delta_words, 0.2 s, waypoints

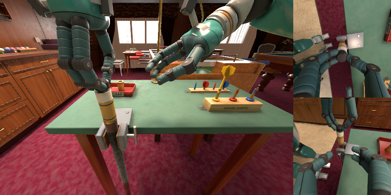R 26 64 224, -79 57 -21, -26 0 97, 47, tips 0 -33 145, 12 32 146, -12 32 146. L -91 67 187, 0 100 -1, 19 1 98, 18, tips 0 18 144, 12 -17 145, -12 -17 145. Base. Head -8 30. Camera 230, 0 49 87, 100 0 0

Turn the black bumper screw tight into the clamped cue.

R near 1 open 1t500500500i500500500m500500500 L up 2 near 1 cw 27 close 15t500470483i500523490m500524489 B500500500
